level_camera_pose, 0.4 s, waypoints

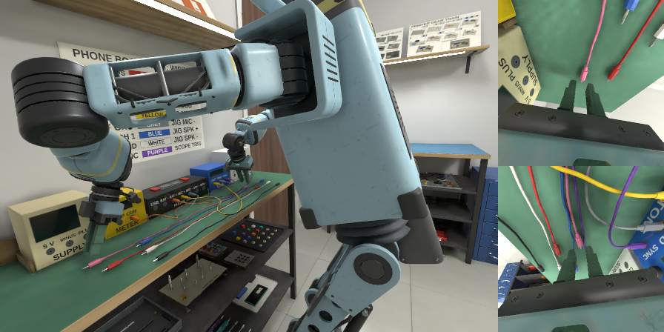R -39 296 1051, 16 91 39, -92 -1 38, 20. L -407 298 515, -24 91 -34, 82 0 -57, 20. Base. Camera 1143, -1 22 98, 100 6 0
R490574513516591539408499538020 L398574379476591466582500443020 B500500500

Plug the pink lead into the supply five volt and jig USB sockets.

R490579513517591539408500540016 L399579380477591464583500445020
